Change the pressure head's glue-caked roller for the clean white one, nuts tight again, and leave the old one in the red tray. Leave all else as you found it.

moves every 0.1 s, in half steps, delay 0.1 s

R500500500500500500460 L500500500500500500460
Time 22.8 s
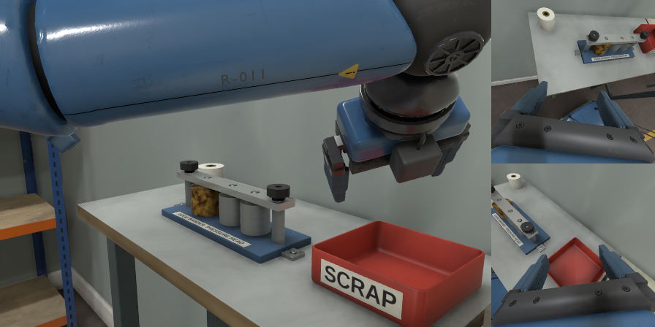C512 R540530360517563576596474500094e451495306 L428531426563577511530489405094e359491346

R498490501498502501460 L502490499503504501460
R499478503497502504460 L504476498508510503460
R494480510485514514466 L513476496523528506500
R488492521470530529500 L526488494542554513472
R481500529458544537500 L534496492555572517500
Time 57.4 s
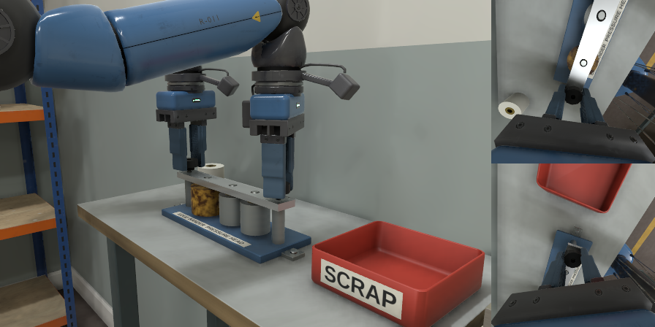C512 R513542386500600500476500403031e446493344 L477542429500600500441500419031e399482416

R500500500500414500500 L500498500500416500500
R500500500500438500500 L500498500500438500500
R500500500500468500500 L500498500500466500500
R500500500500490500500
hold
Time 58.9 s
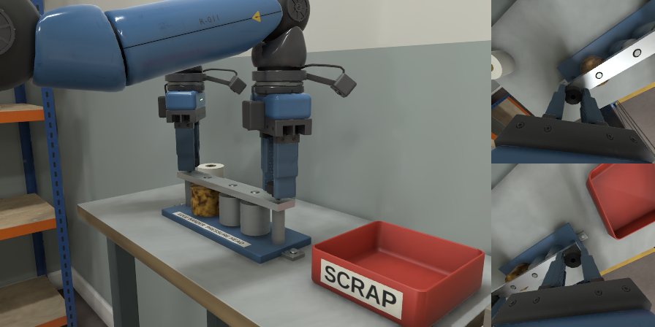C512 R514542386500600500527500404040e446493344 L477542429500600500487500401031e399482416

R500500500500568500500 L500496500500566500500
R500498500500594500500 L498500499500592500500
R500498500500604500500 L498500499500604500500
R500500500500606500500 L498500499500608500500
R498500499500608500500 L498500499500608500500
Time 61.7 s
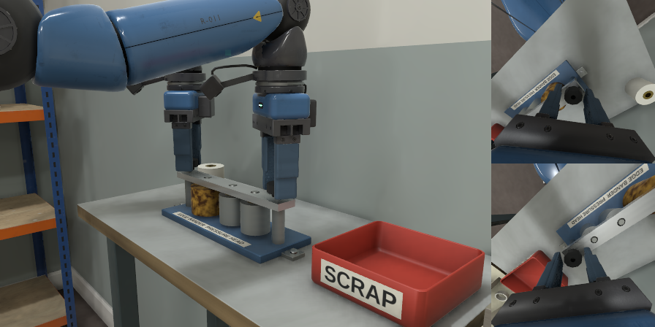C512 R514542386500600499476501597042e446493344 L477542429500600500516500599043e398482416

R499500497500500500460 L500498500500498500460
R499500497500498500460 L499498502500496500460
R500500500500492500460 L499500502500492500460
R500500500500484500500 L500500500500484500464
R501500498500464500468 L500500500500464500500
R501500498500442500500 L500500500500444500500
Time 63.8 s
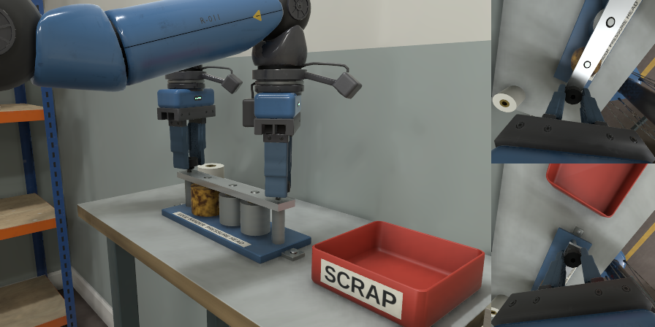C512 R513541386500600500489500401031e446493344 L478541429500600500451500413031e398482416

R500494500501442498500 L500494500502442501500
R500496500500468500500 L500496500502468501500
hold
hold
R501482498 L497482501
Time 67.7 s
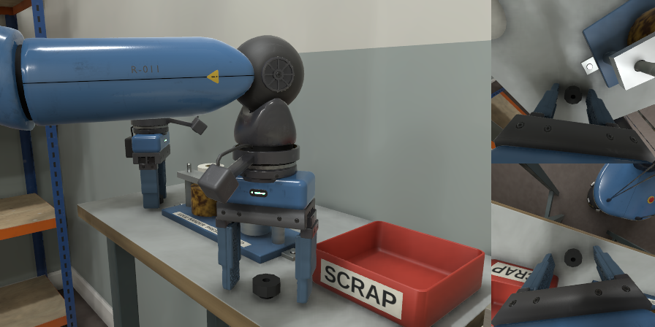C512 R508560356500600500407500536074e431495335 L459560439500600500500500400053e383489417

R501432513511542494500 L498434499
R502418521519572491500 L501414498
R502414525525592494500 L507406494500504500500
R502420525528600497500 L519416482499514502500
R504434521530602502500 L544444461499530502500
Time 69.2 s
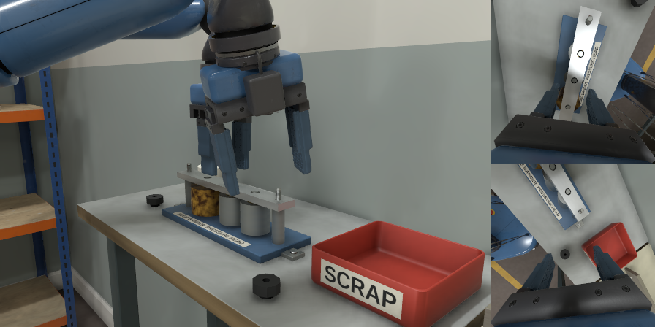C512 R509531363516597521596481518074e424495333 L495541407500600500424500435053e415470408

R497498501505540509500 L502530501
R498498499503518503500 L499514502
hold
R500500500
hold
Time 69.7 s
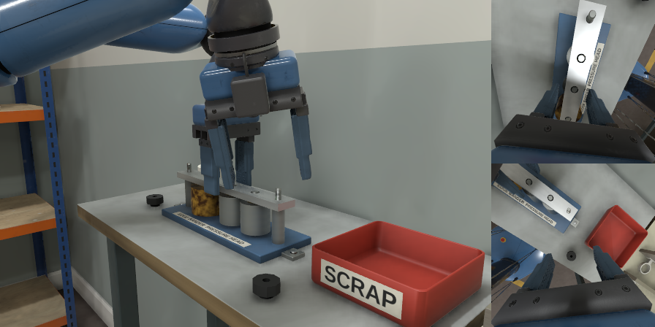C512 R509531363516596521599486491074e424495333 L496546407500600500423500436053e418468408

hold
L500500500500500500460
L500500500500500500460
L500498500500500500460
hold
L498500499500500500460
L498500499500500500467
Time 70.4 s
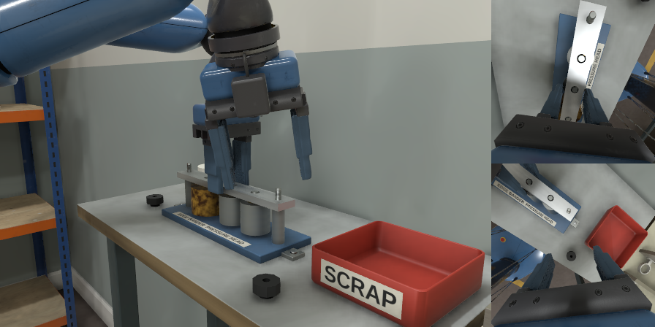C512 R509531363516596521599486492074e424495333 L496546407500600500423500436032e418468408

hold
hold
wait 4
L500486500
L500472500
L502460501
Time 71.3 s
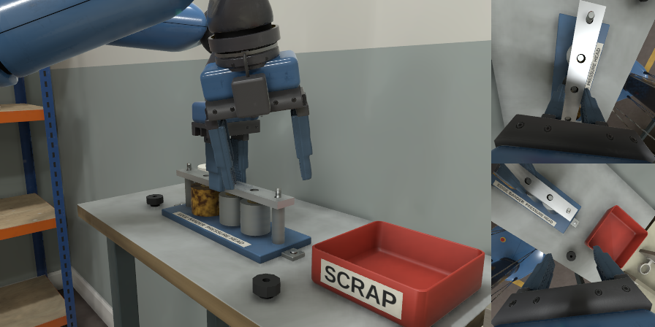C512 R509531363516596521599486492074e424495333 L495544407500600500423500436032e417468408

L499454502
L488448508501500498500
R499500502 L470446517502500496500
R493500516 L446464533505500494500
R485500533501500503500 L424486547506500492500
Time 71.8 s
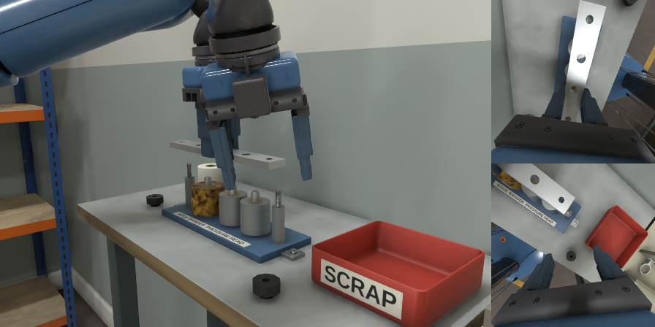C512 R508531365516596521599486492074e424495333 L489531411504600501423504436032e407477409

R474500556502500505500 L413498553504500491500
R467502577504500506500 L413498555505500489500
R465504587506498505500 L414498553505500489500
R465504592506498505500 L415498552505500489500
R463502595506498507500 L414498553507500490500
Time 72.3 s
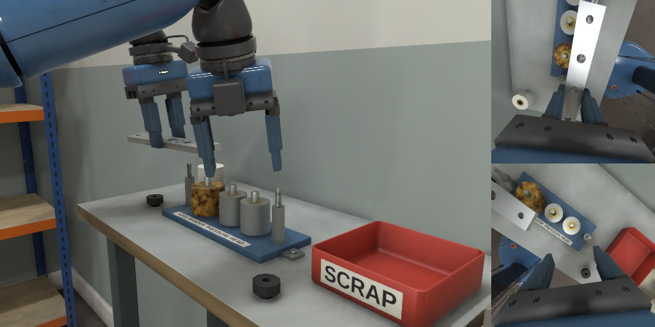C512 R500532385511596524599491492074e427495332 L465531426514599506424515436032e380491412

R462502595507498508500 L414498553507498490500
R462502595507500508500 L417498552507498490500
R462504595506500507500 L417498552505500489500
R465510592506498507500 L418498551505500489500
R469520583506498505500 L425498545506500492500
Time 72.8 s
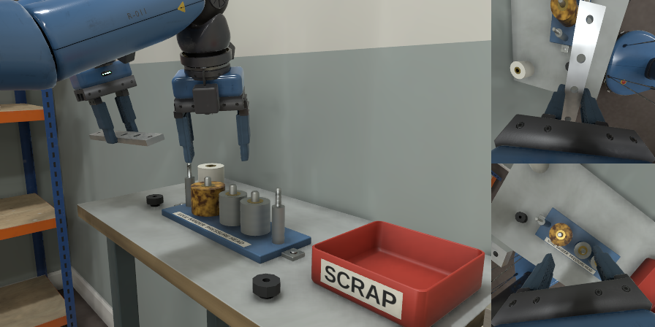C512 R490534411504596529600498493074e434495337 L442530440525596511427526437032e355495409

R477542555505500504500 L446498533505500494500
R489562528 L466498522
R498570510 L482498510501500498500
R500568500
R501554498
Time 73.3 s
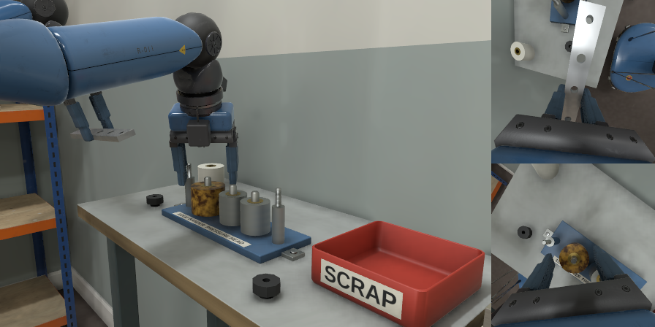C512 R486550419502595531600500493074e435495339 L433530446528595513428530438032e346495406

R501536498
R500518500
hold
hold
hold
hold
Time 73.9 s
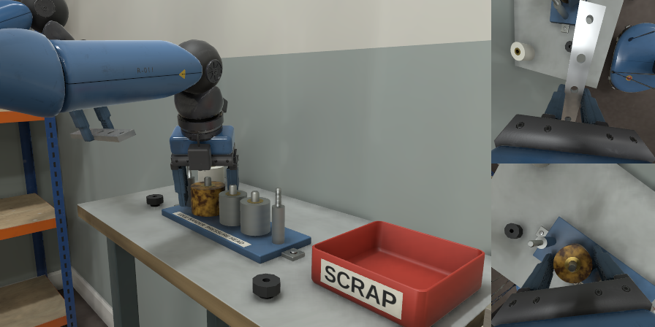C512 R487555419502595531600500493074e435495339 L433530446528595513428530438032e347495406

R501500498500500500460
R501500498500500500460
R498498499500500500460
hold
R500500500500500500460
R500500500500500500490
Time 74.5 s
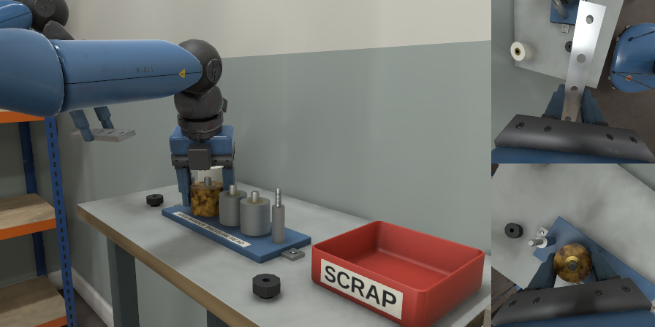C512 R486555419502595531600500493060e435495339 L433530446528595513428530438032e347495406

R500500500500500500490
R500500500500500500490
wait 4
R500484500
R500464500
R500438500
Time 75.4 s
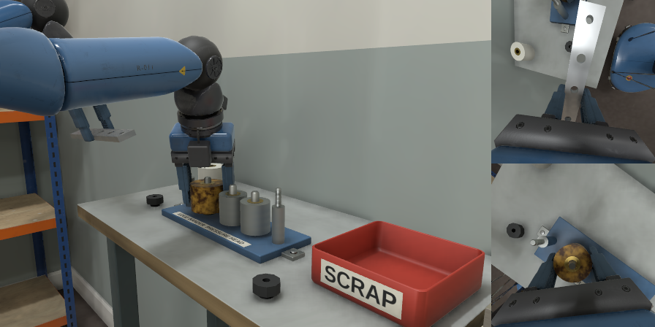C512 R487553419502595531600500493060e435495339 L433530446528595513428530438032e347495406

R501418498
R511412490500504500500
R523420478499512502500
R547450453497526501500
R570482433495536502500
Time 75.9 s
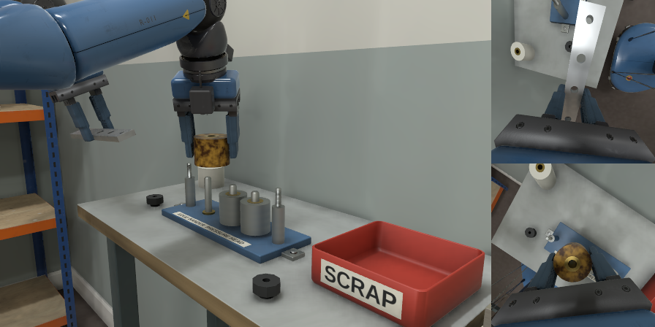C512 R490532416504595530599500486060e436495340 L433530446528595513428530438032e347495406

R579498422495542502500
R580500420496544500500
R580500420496544498500
R582500421498542499500
R582500421498542499500
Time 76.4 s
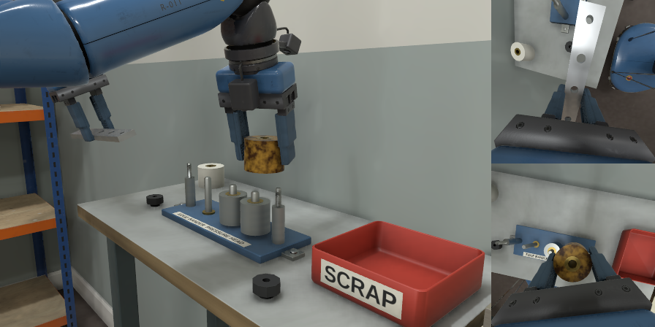C512 R514532392514596523584501446060e439494339 L433530446528595513428530438032e347495406

R580500420499544497500
R580500420499544497500
R582500421500544496500
R582500421502544496500
R579502422502542495500
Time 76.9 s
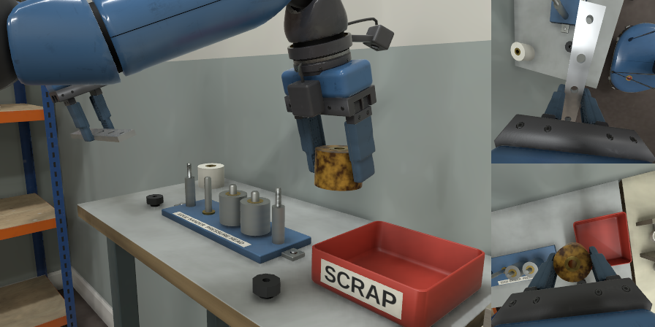C512 R536532371524596516555500417060e447493339 L433530446528595513428530438032e347495406

R565524435502534495500
R548546452502524496500
R527550475501514498500
R508542493
R500522500
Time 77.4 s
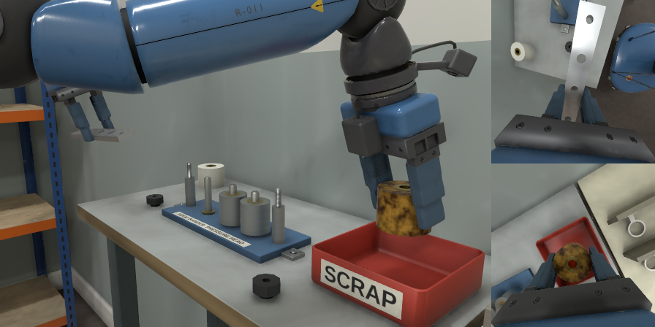C512 R547542360528595512538500407060e452492338 L433530446528595513428530438032e347495406

hold
R497498501
hold
R498502499
R499516502
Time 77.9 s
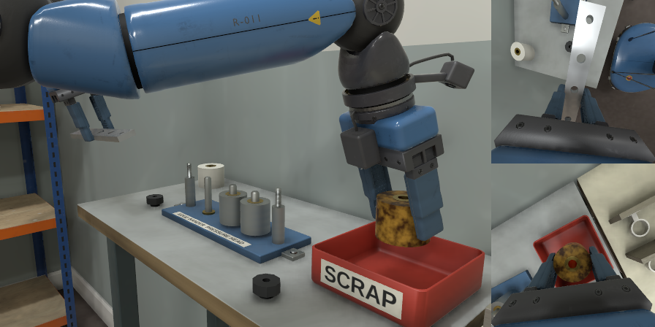C512 R547544360529595512538500407060e452492338 L433530446528595513428530438032e347495406

R497532503
R495546506501498498500
R495556506
R497546503
R497528501
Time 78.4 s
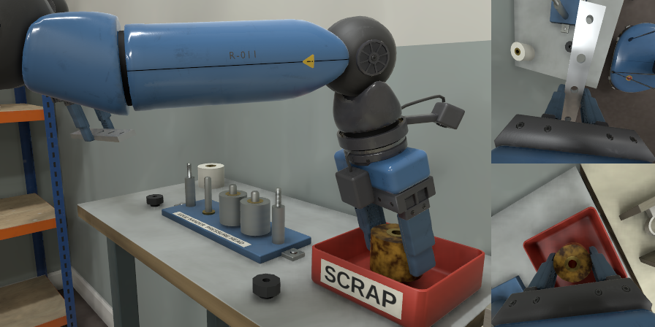C512 R546556361529595512539500408060e451493339 L433530446528595513428530438032e347495406

R498512499
hold
hold
R500498500500500500500
hold
L500498500
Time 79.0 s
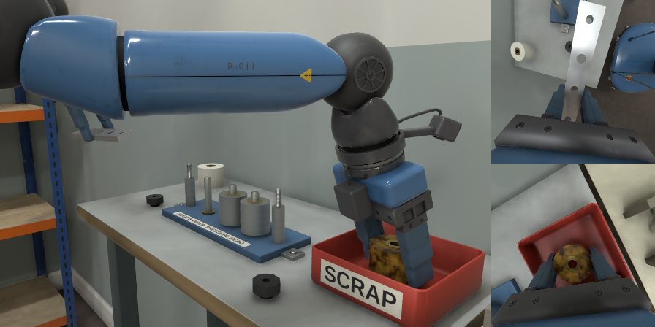C512 R546558361529595512539500408060e451493339 L433530446528595513428530438032e347495406

hold
hold
R498498499
hold
hold
R500498500
R500500500500500500518
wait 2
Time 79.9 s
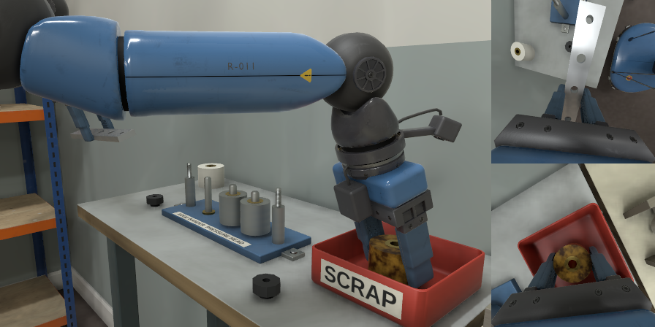C512 R546558361529595512539500408060e451493339 L433530446528595513428530438032e347495406

hold
hold
hold
R500496500
R498482499
R498466499499500502500
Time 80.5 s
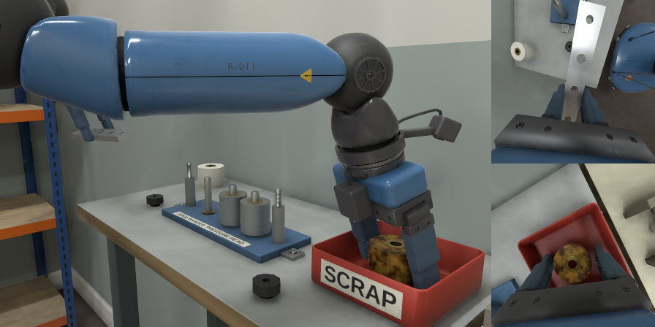C512 R546558361529595512539500408078e451493339 L433530446528595513428530438032e347495406

R498440499
R498414505500498500500
R482416529500492500500
R468432556499486502500
R456460577498480504500
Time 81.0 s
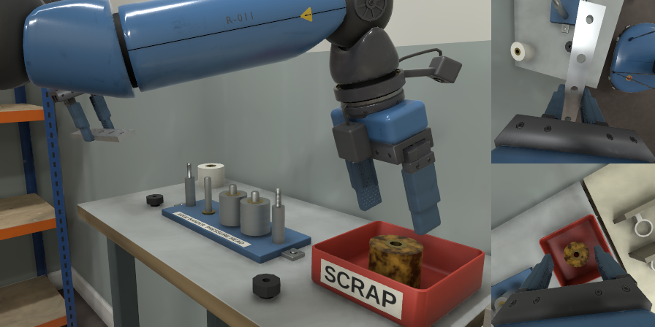C512 R545540364529595513541500409078e450493339 L433530446528595513428530438032e347495406

R448488591499478502500
R445502596499474502500
R444502595499472502500
R444502593499472502500
R444502593499472502500
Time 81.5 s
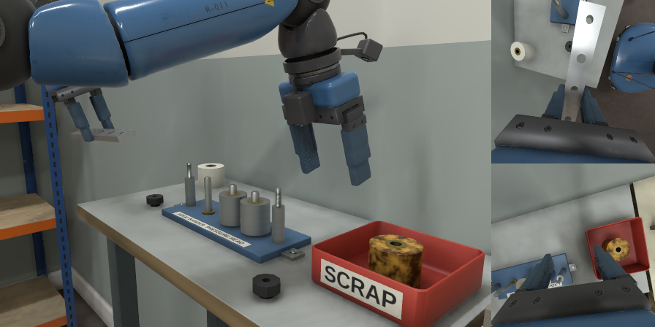C512 R531536388524596517560499420078e447493342 L433530446528595513428530438032e347495406

R446502594502472501500
R445502596502472501500
R445502596502474501500
R444502593502474501500
R444502593503474499500
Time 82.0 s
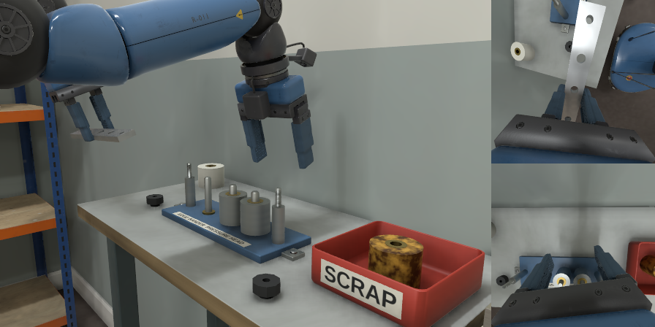C512 R516536414518596522579499438078e446493348 L433530446528595513428530438032e347495406

R446500594503476499500
R446500594503476499500
R444500593504476500500
R444502593504478502500
R446500594504480502500
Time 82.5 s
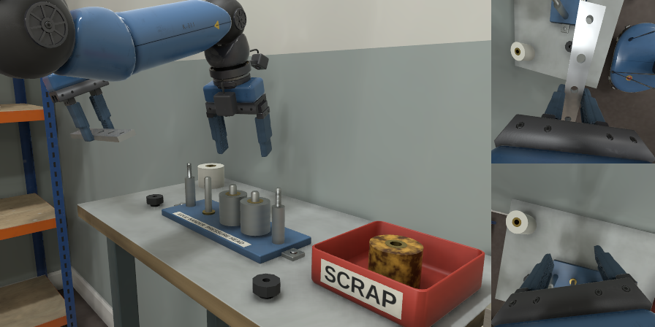C512 R500537440513595528591499459078e448490358 L433530446528595513428530438032e347495406

R446500594504480500500
R445500592504482500500
R447500588504482500500
R451500583505482498500
R461500566504484500500
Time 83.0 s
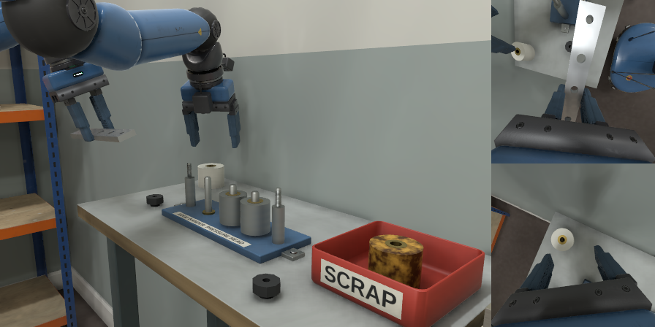C512 R485537466508594532597500476078e449484374 L433530446528595513428530438032e347495406

R474498543503488499500
R488498521
hold
hold
hold
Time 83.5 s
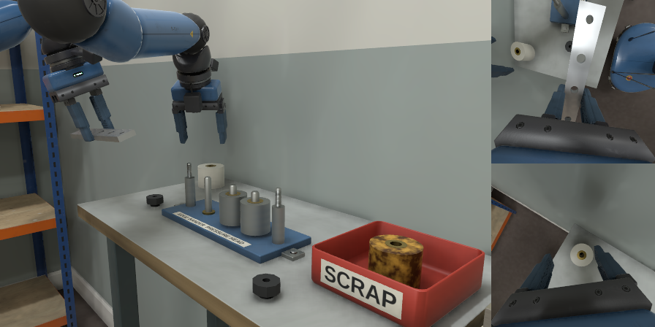C512 R479538477506594534599500485078e448480381 L433530446528595513428530438032e347495406

hold
R508510497500486500500
R519522493500474500500
R519542493500476500500
R515560496500482500500
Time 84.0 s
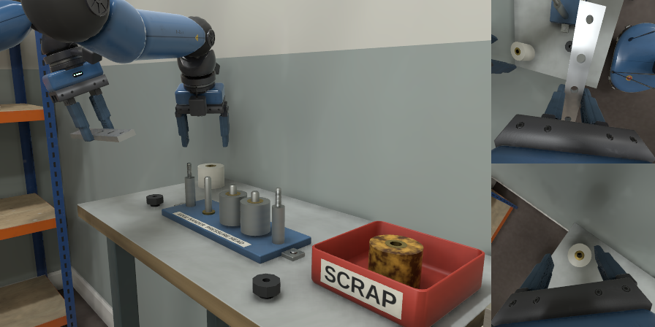C512 R481540476502594535600500495078e450480381 L433530446528595513428530438032e347495406

R508568497502490501500
R502564496
R498550499
R500532500
R500516500
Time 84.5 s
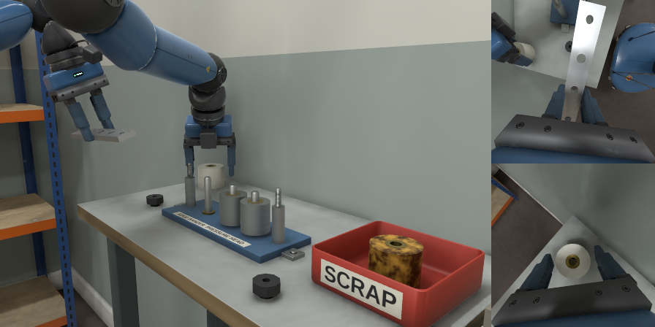C512 R483557475499593535600500503078e453476385 L433530446528595513428530438032e347495406

hold
hold
hold
R498498499498500499460
R498498499498500499460
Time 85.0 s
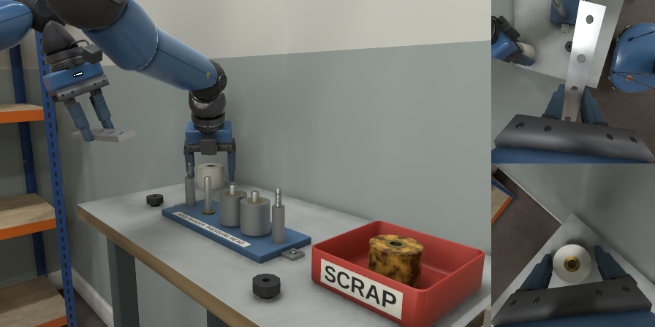C512 R483559475499594535600500503078e454476386 L433530446528595513428530438032e347495406

R500500500500500500460
R501500498
R501498498500500500460
R500498500500500500460
R500500500500500500490
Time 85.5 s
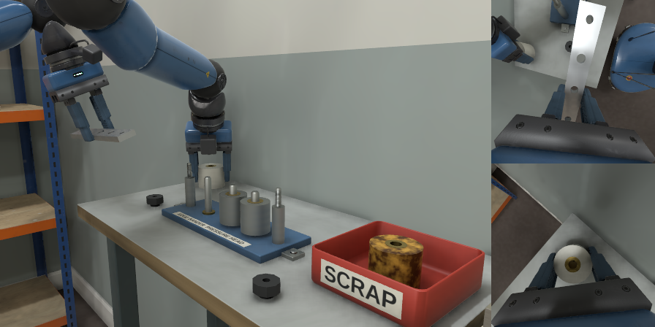C512 R483559475499594535600500503058e454476386 L433530446528595513428530438032e347495406

R500500500500500500490
R500500500500500500490
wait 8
R500480500
R500458500
R500432500
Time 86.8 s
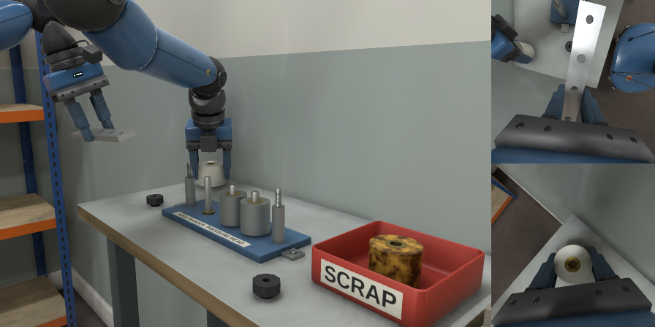C512 R483556475499594535600500503058e453476385 L433530446528595513428530438032e347495406

R499412497
R499404487
R500414471500502500500
R504444443
R506476415500504500500
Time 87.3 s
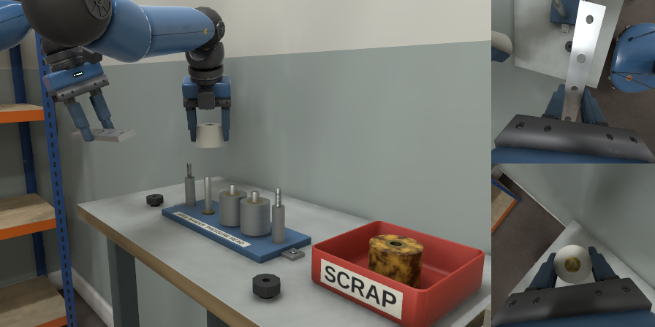C512 R483533469500594535600500502058e450483375 L433530446528595512428530438032e347495406

R507494402500506500500
R506498400500506500500
R506498400
R505500401499504502500
R505500401499506502500
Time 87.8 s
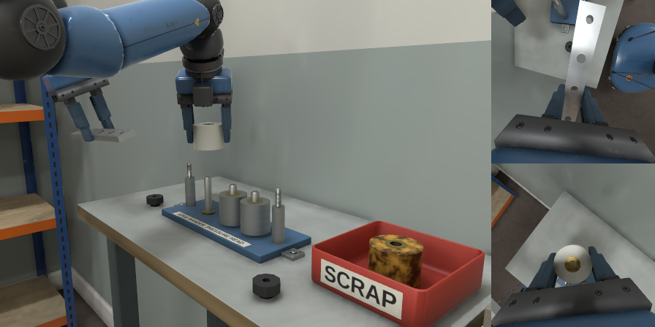C512 R485532444501593535600500498058e445491358 L433530446528595513428530438032e347495406

R507502402500506500500
R506508410
R504516423500504500500
R502526452
R501530483
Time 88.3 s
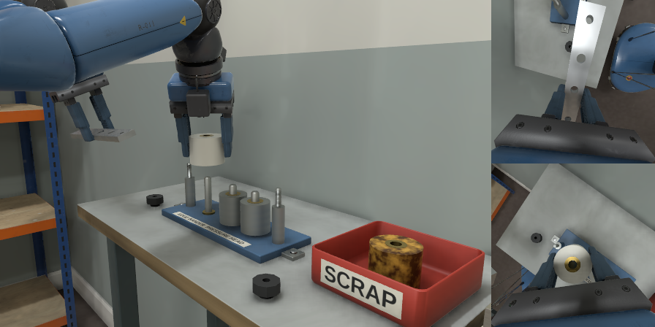C512 R486535421502593536600500493058e436495340 L433530446528595513428530438032e347495406

R501520498
hold
hold
hold
hold
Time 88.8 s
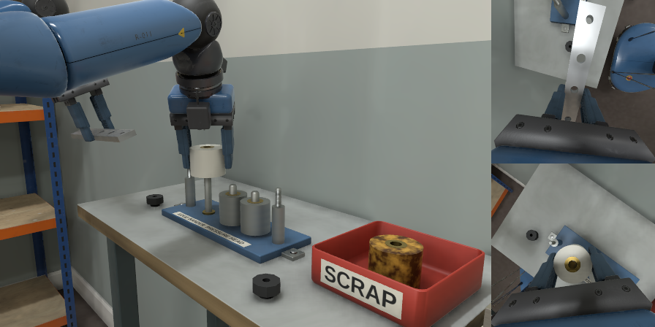C512 R487539420502594535600500493058e434495338 L433530446528595513428530438032e347495406

hold
R498498499
R498504499
R498508499
R498508499
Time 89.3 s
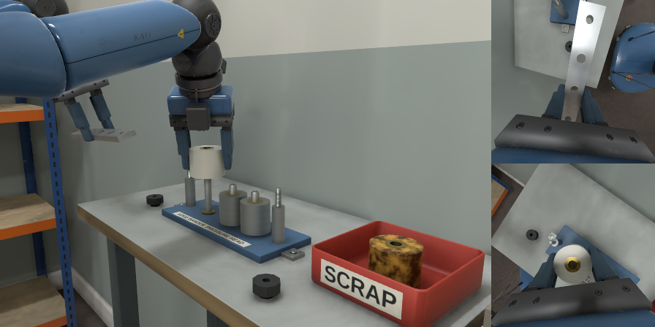C512 R486540420502594535600500493058e434495338 L433530446528595513428530438032e347495406

R500508500
R500508500
hold
hold
R498516499
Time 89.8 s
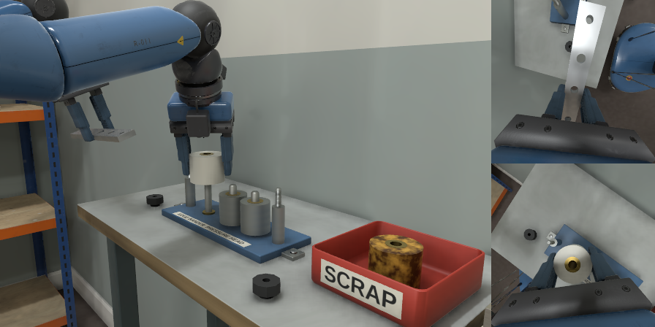C512 R486542420502594535600500493058e434495338 L433530446528595513428530438032e347495406

R498534499
R500546500
R500550500
R498540499
R498526499
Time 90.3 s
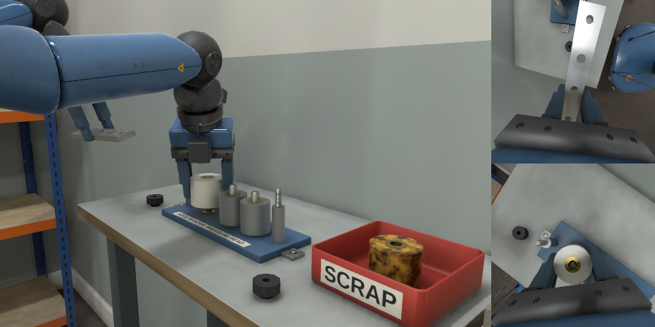C512 R486553420502594535600500493058e434495338 L433530446528595513428530438032e347495406

R498512499
hold
hold
R500498500
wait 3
R500500500500500500516
hold
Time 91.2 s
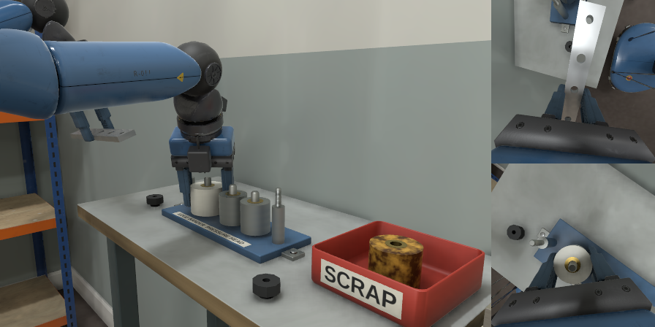C512 R486555420502594535600500493058e434495338 L433530446528595513428530438032e347495406

hold
hold
hold
hold
R498492499
R498474499
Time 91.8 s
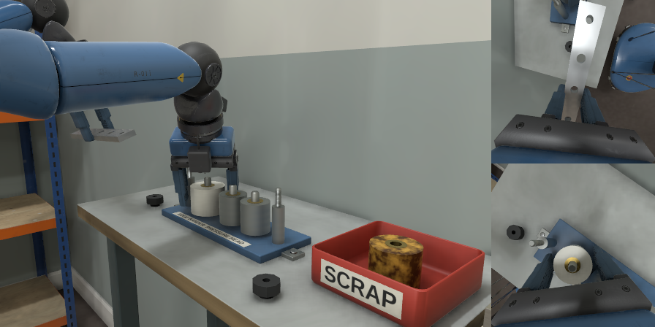C512 R486555420502594535600500493074e434495338 L433530446528595513428530438032e347495406

R498452499
R500426500
R505416489498490495500 L504498495
R511422466493466486500 L518498489499500502500
R520444441488442477500 L534498478498500505500
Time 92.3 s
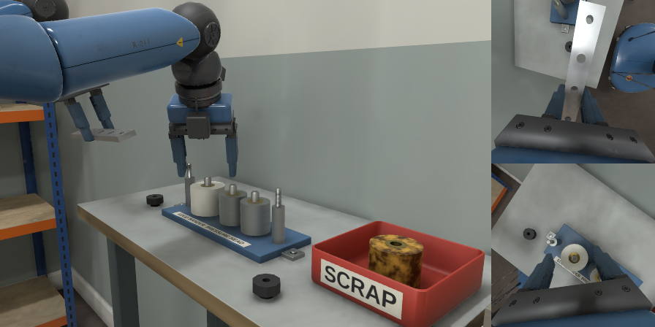C512 R487540419503594535600498496074e434495338 L434530445528595513428530438032e347495406

R528474423485424471500 L552498468497500507500
R531498413483414470500 L564500461497500507500
R532504409482410472500 L571500455496500509500
R532504409479408473500 L574498452496500509500
R532502411479408473500 L573498454496500509500
